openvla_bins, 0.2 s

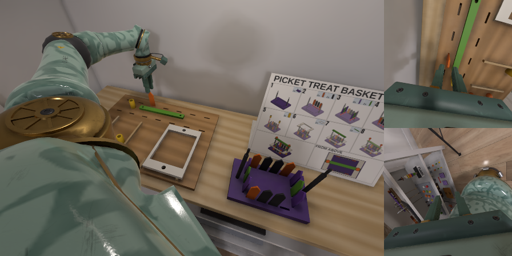R 241 770 419, 21 7 97, -37 93 1, 34. L -196 -183 763, -1 69 72, -32 68 -66, 20. Base. Head 54 47. Camera 1371, 0 -69 -73

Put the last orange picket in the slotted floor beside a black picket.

128 128 128 128 128 128 78 128 131 131 128 128 128 46 128 128 128 128 128
